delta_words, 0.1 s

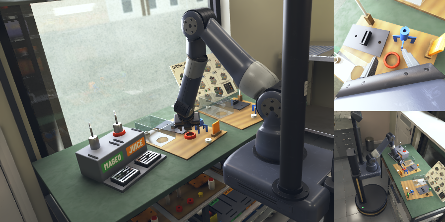R 33 561 1172, 7 74 67, 100 0 -10, 71. Base. Camera 620, -5 37 93, 99 13 0

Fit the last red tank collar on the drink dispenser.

R down 20 cw 1 B500500500
